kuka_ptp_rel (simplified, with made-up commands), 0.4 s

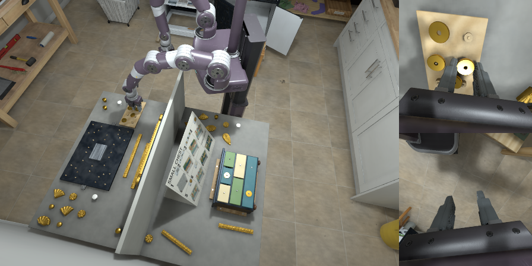R joints 11 28 48 111 -1 -7 64, 301 -235 148, 1 0 -100, 96 27 1, 43. L joints -16 84 12 50 0 34 79, 536 48 38, 0 -1 -100, -89 45 0, 32. Torso joints 927. Base. Camera 289 955 1255, -10 -48 -87, -99 15 3

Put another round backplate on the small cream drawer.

R: PTP_REL {A1 -0.04, A2 -0.05, A3 0.01, A4 0.05, A5 0.01, A6 -0.03, A7 0.02}
L: PTP_REL {A1 2.93, A2 -16.62, A3 5.65, A4 14.66, A5 0.16, A6 -3.73, A7 -0.33}
L: GRIP(27.1)
